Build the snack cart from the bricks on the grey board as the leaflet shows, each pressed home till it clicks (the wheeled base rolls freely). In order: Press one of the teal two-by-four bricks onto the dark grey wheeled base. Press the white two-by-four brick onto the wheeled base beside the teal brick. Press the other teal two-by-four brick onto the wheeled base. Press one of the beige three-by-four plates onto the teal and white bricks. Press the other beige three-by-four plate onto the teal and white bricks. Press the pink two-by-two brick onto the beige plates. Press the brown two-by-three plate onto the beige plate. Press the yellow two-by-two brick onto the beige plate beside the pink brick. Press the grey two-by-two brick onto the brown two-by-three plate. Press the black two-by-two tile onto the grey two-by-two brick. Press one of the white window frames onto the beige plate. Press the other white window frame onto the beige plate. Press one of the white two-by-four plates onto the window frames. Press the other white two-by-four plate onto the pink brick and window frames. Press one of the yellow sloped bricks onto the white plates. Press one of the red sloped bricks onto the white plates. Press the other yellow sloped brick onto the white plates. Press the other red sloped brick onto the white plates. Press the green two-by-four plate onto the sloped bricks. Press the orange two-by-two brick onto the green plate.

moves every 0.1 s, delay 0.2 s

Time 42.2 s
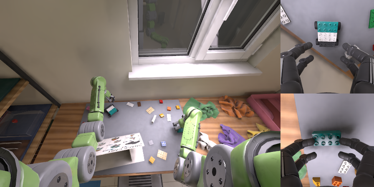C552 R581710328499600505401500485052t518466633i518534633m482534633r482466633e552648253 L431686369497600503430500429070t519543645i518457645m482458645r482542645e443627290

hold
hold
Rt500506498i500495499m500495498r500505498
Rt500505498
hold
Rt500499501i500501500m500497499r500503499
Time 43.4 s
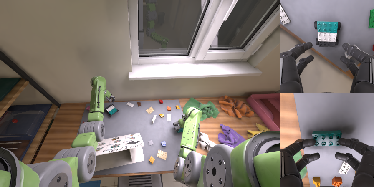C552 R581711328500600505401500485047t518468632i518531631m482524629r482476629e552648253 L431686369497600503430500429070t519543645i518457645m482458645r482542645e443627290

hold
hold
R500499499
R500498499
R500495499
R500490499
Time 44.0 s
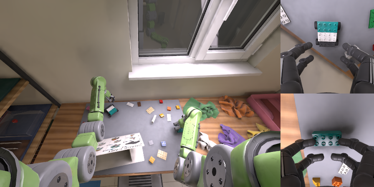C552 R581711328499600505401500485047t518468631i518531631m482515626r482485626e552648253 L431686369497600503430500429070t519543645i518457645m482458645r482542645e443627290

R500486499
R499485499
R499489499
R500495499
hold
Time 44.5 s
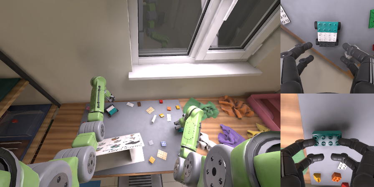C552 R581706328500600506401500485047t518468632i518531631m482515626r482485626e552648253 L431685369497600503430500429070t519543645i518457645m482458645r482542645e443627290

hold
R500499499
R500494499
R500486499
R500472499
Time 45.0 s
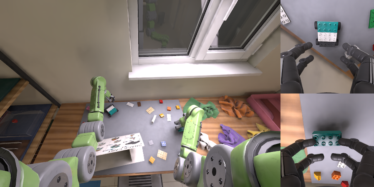C552 R581704328499600506401500485047t518468632i518531631m482515626r482485626e552648253 L431686369497600503430500429070t519543645i518457645m482458645r482542645e443627290

R500456499
R500454499
R499466500
R499478500
R500483499
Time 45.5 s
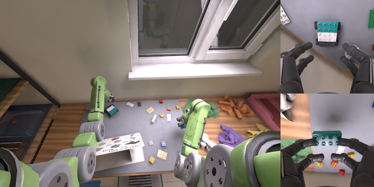C552 R581687328500600506401501485047t518468632i518531631m482515626r482485626e553648255 L431686369497600503430500429070t519543645i518457645m482458645r482542645e443627290

R500484499
R500485499
R500484500
R500483499
R500481498
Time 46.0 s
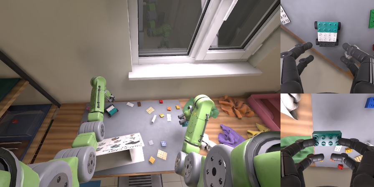C552 R581678328500600506401500485047t518468632i518531631m482515626r482485626e554647258 L431686369497600503430500429070t519543645i518457645m482458645r482542645e443627290

R500474499
R500468500
R500466500
R500472501
R500480501
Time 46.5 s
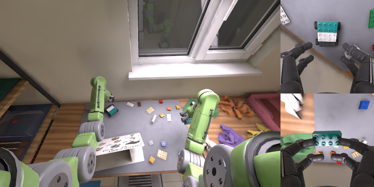C552 R581665327499600505401500485047t518468632i518531631m482515626r482485626e554633259 L431686369497600503430500429070t519543645i518457645m482458645r482542645e443627290

R500489500
hold
hold
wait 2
B500501500
B501506502
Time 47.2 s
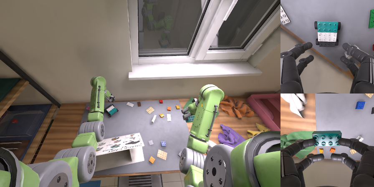C552 R581660328499600506401500485047t518468632i518531631m482515626r482485626e554628259 L431686369497600503430500429070t519543645i518457645m482458645r482542645e443627290

B503516505
B504528508
B506539510
B507547512
B508554515
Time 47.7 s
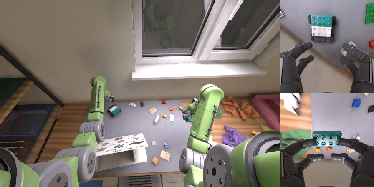C552 R579660328499600506401500485047t518468632i518531631m482515626r482485626e553628259 L429685369497600503430500429070t519543645i518457645m482458645r482542645e442627290

R499499499 B509559516
B509562517
B509562517
B509560517
B509557515
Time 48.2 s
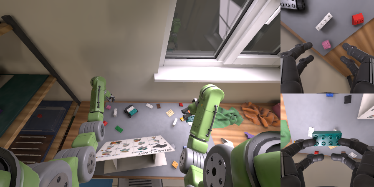C552 R581660328499600506401500485047t518468632i518531631m482515626r482485626e558629258 L431686368497600503430500429070t519543645i518457645m482458645r482542645e447627290

B507551514
B506544512
B505535510
B504524507
B502513504
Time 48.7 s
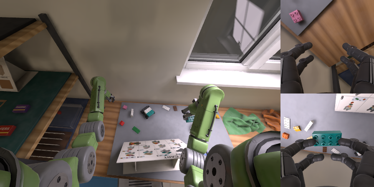C552 R582659328500600506401501485047t518468632i518531631m482515626r482485626e558629258 L432686368498600503430501429070t519543645i518457645m482458645r482542645e447627290

hold
R504501499500500501500
hold
hold
hold
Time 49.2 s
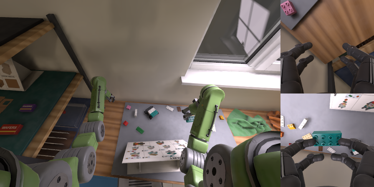C552 R581660328499600506401500485047t518468632i518531631m482515626r482485626e554629259 L431685369497600503430500429070t519543645i518457645m482458645r482542645e443627290

hold
R493500503
R487502509
R477503518500498500500e497497509 Le500500501
R466504526500496500500e496494514
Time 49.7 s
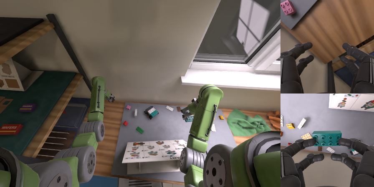C552 R579660329499600505401500485047t518468632i518531631m482515626r482485626e555629260 L431686369497600503430500429070t519543645i518457645m482458645r482542645e443627290

R457504532501493500500e494491518 Le500500501
R451504536501490500500e493493524
R448503537501487500500
R449504536501486501500
R451513533501486501500
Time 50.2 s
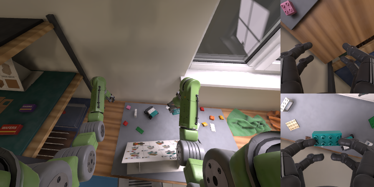C552 R556663347499600505404501471047t518468632i518531631m482515626r482485626e551626271 L431686369497600503430500429070t519543645i518457645m482458645r482542645e443628290

R454522529501486501500
R457532525501486501500
R459539522502486501500
R461543521502488501500
R464542520502490501500
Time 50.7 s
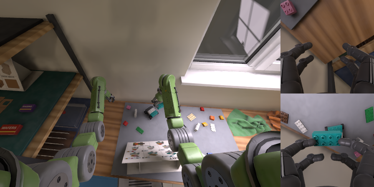C552 R534674361498600504414500450047t518468632i518531631m482515626r482485626e545627282 L431686368497600503430500429070t519543645i518457645m482458645r482542645e443628290

R469536517502493500500
R474530513
R482520508501499501500
R490512505
R496505502
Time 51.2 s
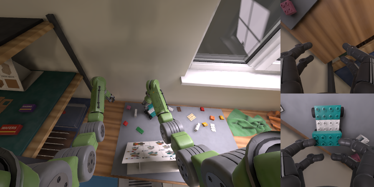C552 R517693370498600504421501439047t518468632i518531631m482515626r482485626e538628291 L431686368497600503430500429070t519543645i518457645m482458645r482542645e443628289

hold
hold
hold
hold
R502500499
R503500499t500509496i500488497
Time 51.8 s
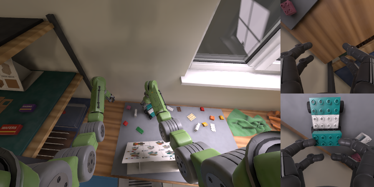C552 R515696371497600505421500439047t518468632i518531631m482515626r482485626e537628293 L431686368497600503430500429070t519543645i518457645m482458645r482542645e443628290

hold
hold
hold
R500501500499500500500
R501502501498501500500
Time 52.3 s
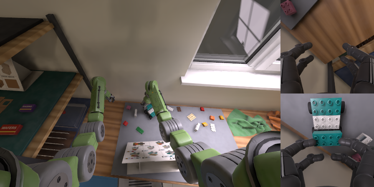C552 R516696371496600505421500439047t518469631i518532632m482515626r482485626e537628293 L431686368497600503430500429070t519543645i518457645m482458645r482542645e443628290

R501505501i500486495
R501508500
R501510498
R500508498
R500504499
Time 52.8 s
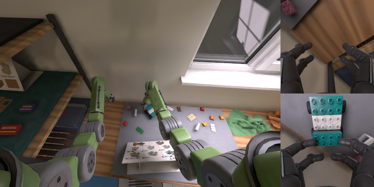C552 R516699371497600503420499440047t518469631i518532632m482515626r482485626e537627294 L431686368497600503430500429070t519543645i518457645m482458645r482542645e443628289

R500501499
hold
hold
R502499498500500501500
R503500498500500502500
R502501498
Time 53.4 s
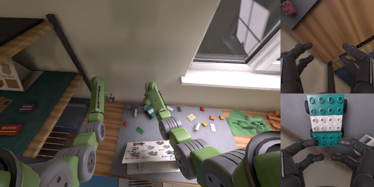C552 R516701371497600503420499440047t518469631i518532632m482515626r482485626e537627295 L431686368497600503430500429070t519543645i518457645m482458645r482542645e443628290

R501501498
R501501498
R501501499
R500502499
R500502498
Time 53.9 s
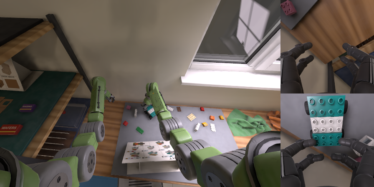C552 R517702371495600503420498440047t518469631i518532632m482515626r482485626e537628294 L431686368497600503430500429070t519543645i518457645m482458645r482542645e443628290

R501505497501499501500
R501507497
R502510496501500501500
R502513496
R502515495
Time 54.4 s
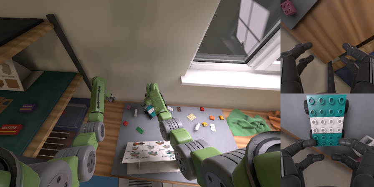C552 R517702371494600504421498439047t518469630i518532631m482515626r482485626e538628294 L431686369497600503430500429070t519543645i518457645m482458645r482542645e443628290

R501516495
hold
hold
R502510495
R502506495
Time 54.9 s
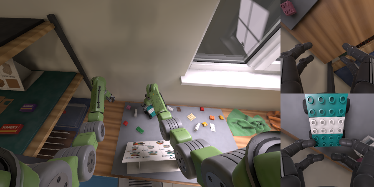C552 R517704372494600505421498439048t518469628i518532629m482515626r482485626e538628296 L431686369497600503430501429070t519543645i518457645m482458645r482542645e443628291

R501502497500500500500
R501499498499500500500
R501499498
R501499498500500500500
hold
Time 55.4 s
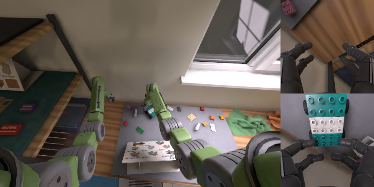C552 R517703371495600503421498439047t518469630i518532631m482515626r482485626e537628295 L431686369497600503430500429070t519543645i518457645m482458645r482542645e443628290

hold
hold
hold
R500500499
Rt500505498i500491497
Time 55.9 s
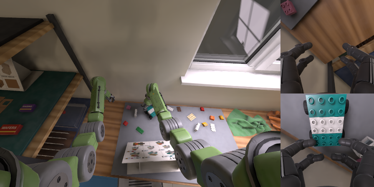C552 R517703371495600503421498439047t518469630i518532631m482515626r482485626e537628294 L431686368497600503430500429070t519543645i518457645m482458645r482542645e443628290

Rt500501500i500498500
Rt500499501i500501501m500501500r500499500
Rt500499502i500502503m500502500r500498500
Rt500498504i500503504m500503500r500497500
Rt500498504i500504505m500503500r500497500
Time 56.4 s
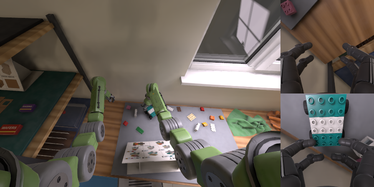C552 R517703371495600503421498439047t518469631i518532631m482515626r482485626e537628294 L431686368497600503430500429070t519543645i518457645m482458645r482542645e443628290

R501502498t500490511i500510511m500512502r500488502
Rt500482514i500517515m500523518r500477518
Ri500518514
Rt500487506i500522510
Rt500500501i500523507m500506504r500494504
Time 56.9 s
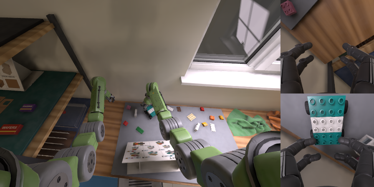C552 R517701372495600504421498439052t519464640i518533640m482527632r482473632e537628296 L431686369497600503430500429070t519543645i518457645m482458645r482542645e443628290

Rt500504500i500525504
Rt500505499i500526503
Rt500503498i500528501
Ri500529501
Ri500530500
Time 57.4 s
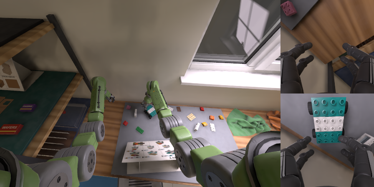C552 R517699373493600502421496439063t519456647i518534647m482543645r482457645e537626297 L431686369497600503430500429070t519543645i518457645m482458645r482542645e443628291

Ri500503498
R500496500i500487499
R501495498i500483498
R501492498i500488498
R500490499
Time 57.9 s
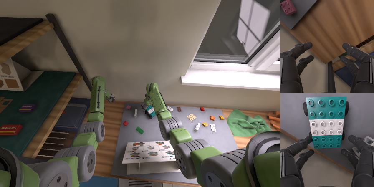C552 R517703371495600503421497439079t519457645i518552647m482543645r482457645e538628294 L431686368497600503430500429070t519543645i518457645m482458645r482542645e443628289

R500488500
R504486499499498500500
R515482495499494499500
R526478492500486499500
R535475489500473499500
